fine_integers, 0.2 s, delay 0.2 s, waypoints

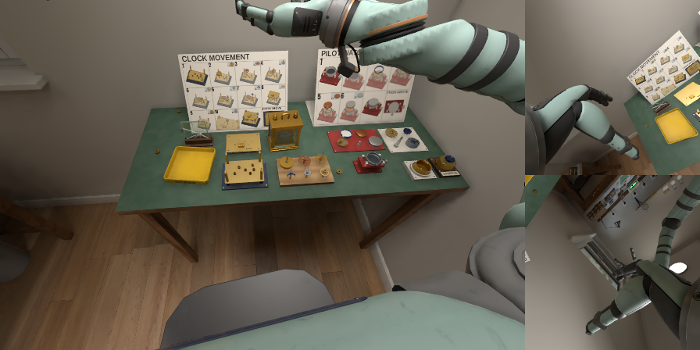R 501 -117 530, 98 19 5, -19 98 1, 81, tips 13 -10 103, 18 89 104, 3 90 105. L 535 193 566, 0 0 -100, -100 0 0, 81, tips 13 10 103, 18 -89 104, 3 -90 105. Base. Head -12 53. Camera 75 -16 653, 57 -12 -81, -21 -98 0
50078,-11737,52976,-1423,15119,1596,8060,1273,-1041,10329,1782,8902,10426,342,8965,10527,53507,19260,56596,-22202,22196,-36,8060,1270,1030,10332,1784,-8902,10426,343,-8952,10525,0,0,0,-2079,9314

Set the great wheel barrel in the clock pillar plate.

47511,-15946,38884,4943,23642,2023,8060,1258,-1031,10331,1784,8896,10429,337,8961,10529,53530,19283,56579,-22235,22209,2,8060,1270,1030,10332,1784,-8902,10426,343,-8952,10525,-1,0,0,-2078,9307
